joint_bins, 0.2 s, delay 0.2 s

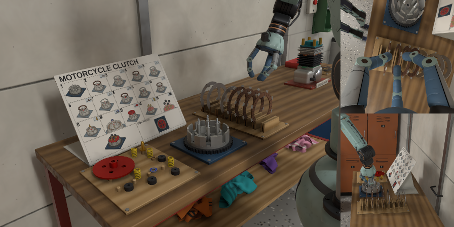R joints 42 27 99 29 68 -42, 399 -223 1037, 9 45 -89, 96 -27 -4, 26, tips 0 -21 147, 18 10 147, -18 11 147. Torso joints 306. Base. Camera -214 694 1334, 72 -59 -37, -65 -75 -6

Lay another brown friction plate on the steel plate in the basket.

128 134 128 125 121 120 47 128 128 128 128 128 128 128 128 128 128 128 128 128
